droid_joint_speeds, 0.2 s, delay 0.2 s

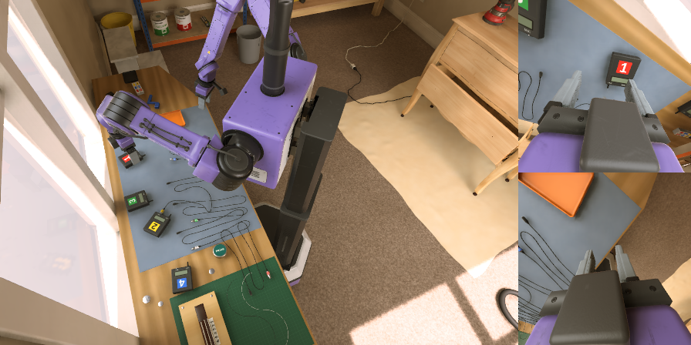R joints 139 20 11 127 91 25 -113, 422 -228 895, 17 0 -99, 0 -100 0, 40. L joints 112 3 24 74 -20 -53 110, 575 127 867, 0 0 -100, 90 -44 0, 81. Torso joints 792. Base. Camera -141 655 1860, 17 -54 -82, -93 -37 5

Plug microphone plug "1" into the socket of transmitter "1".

[0.01, -0.02, 0.00, 0.02, -0.02, -0.01, 0.04, 0.58, -0.58, -0.18, 0.01, -0.81, 0.09, -0.20, -0.15, 0.14, 0.001, 0.000, 0.000, 0.00]
